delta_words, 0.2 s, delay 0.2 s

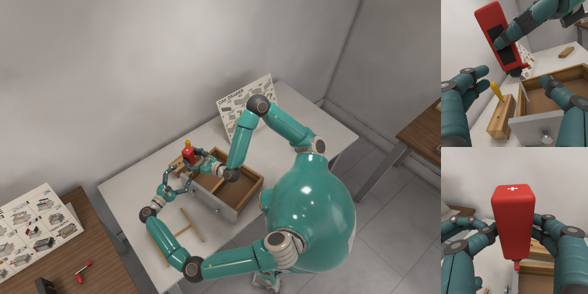R -160 1059 734, -82 23 53, 54 -1 84, 35, tips 0 -26 144, 12 26 146, -12 26 146. L -195 1111 675, 54 1 84, 77 42 -49, 73, tips 0 46 146, 12 -44 147, -12 -45 147. Base. Camera 1403, -1 80 60, 100 2 0

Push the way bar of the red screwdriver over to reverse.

R up 1 close 14t500541476i500464484m500464484 L right 26 up 1 away 40 close 9t500497500i500504500m500504500 B500500500
